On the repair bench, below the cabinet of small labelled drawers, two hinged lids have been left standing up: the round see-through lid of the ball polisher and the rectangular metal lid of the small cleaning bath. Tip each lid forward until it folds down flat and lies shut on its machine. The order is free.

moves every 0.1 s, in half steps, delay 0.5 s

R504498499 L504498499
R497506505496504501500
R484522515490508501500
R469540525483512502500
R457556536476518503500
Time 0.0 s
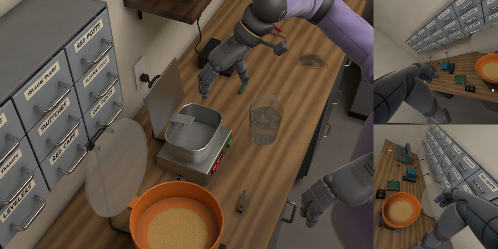C547 R518677444500600501405500468083t517489604i526592607m507592607e583666504 L555654348500600499595500533083t517511604i526408607m507408607e604615284

R449566542471522504500
R448566541471524504500
R450564537471524504500
R450564534471524504500
R448564532471524504500
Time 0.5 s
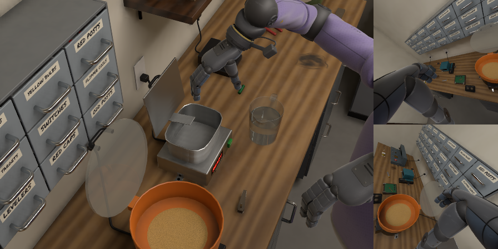C547 R511686450498599488403496478083t517489604i526592607m507592607e582684502 L555654348500600499595500533083t517511604i526408607m507408607e604615285

R449564529471524504500
R449562527471522504500
R447560525471522504500
R445560516474522504500
R444560507476520503500e476536457
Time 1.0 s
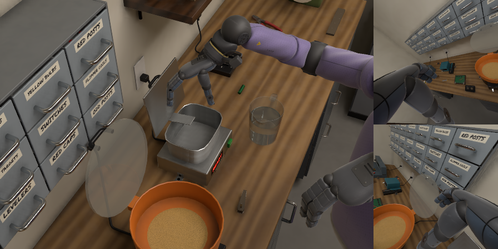C547 R497703459491593464400490500083t517489604i526592607m507592607e585702497 L555654348500600499595500533083t517511604i526408607m507408607e604615284

R451556490481516503500e473534454
R459550472489512502500e476526457
R476540457493506501500e481522463
R492530448
R515518447
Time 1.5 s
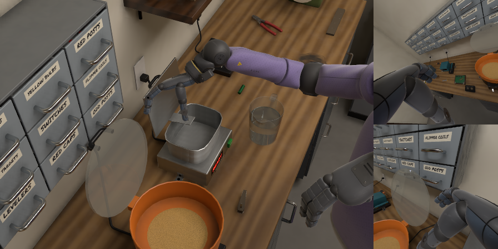C547 R482721465479580444403491523083t517489604i526592607m507592607e584714489 L555654348500600499595500533083t517511604i526408607m507408607e604615284

R538502453503496500500
R559496461506492495500
R573496465509490492500e537508515
R579504465510486491500e542508514
R580514464510484491500e542506514
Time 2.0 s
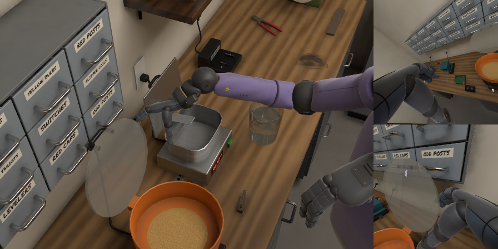C547 R473734455474575439405492530083t517489604i526592607m507592607e579721478 L555654348500600499595500533083t517511604i526408607m507408607e604615284

R577528466512484489500e542504514
R574544466513484488500i500499500e539506511 L503498497
R567556470513484488500e537506505
R558566475512486489500e531508502
R544564480512490492500e524508497
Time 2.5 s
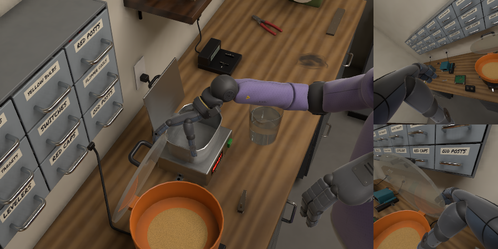C547 R491735446484580443402496522083t517489604i526593606m507593606e589724481 L555654348500600499595500533083t517511604i526408607m507408607e604615284

R529560485509492495500e517510493
R517544493
R512528495
R507512496501500499500
hold
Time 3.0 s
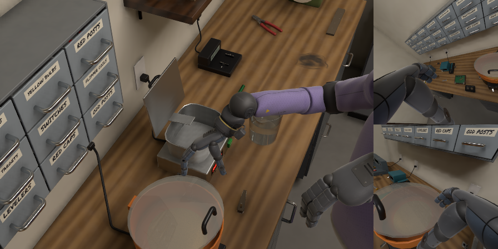C547 R509752438501588453400505508083t517489604i526592606m507592606e602727483 L555654348500600499595500533083t517511604i526408607m507408607e604615284

R503496500500500500500
hold
hold
hold
R503496497
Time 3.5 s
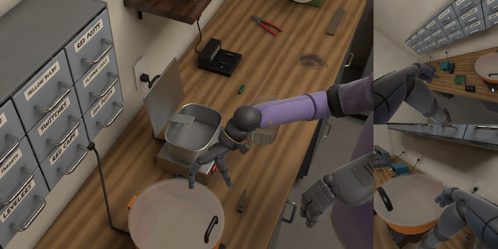C547 R512759437503589455400506506083t517489604i526592606m507592606e604728482 L555654348500600499595500533083t517511604i526408607m507408607e604615284

R504494496
hold
R504496499
hold
hold
